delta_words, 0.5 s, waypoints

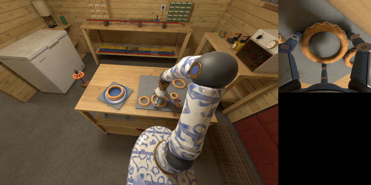R 164 644 414, 1 100 0, -100 1 10, 127, tips 0 -72 147, 62 34 147, -62 34 147. Base. Head 6 53. Camera 1528, 0 80 60, 100 0 0

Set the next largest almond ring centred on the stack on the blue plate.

R left 10 up 20 away 2 close 15t500505501i491497502m509497502 B500500500 E500500
